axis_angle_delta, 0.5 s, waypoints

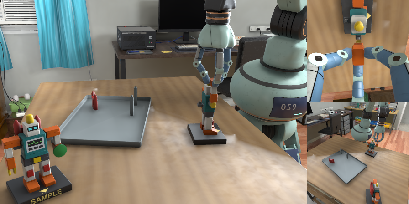R 284 -392 192, -3 2 -100, 58 82 0, 18, tips 0 -17 146, 16 9 146, -14 9 146. Base. Camera 1053 -667 423, -93 14 -35, 14 99 1

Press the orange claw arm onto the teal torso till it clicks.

position: 0.0 0.0 -4.2; rotation: 0.38 -0.91 0.14 0.3; gripper: 0.4; thumb: 0.1 0.9 -0.4; index: -1.0 -0.8 -0.5; middle: 0.6 -0.6 -0.3
base: 0.0 0.0 0.0
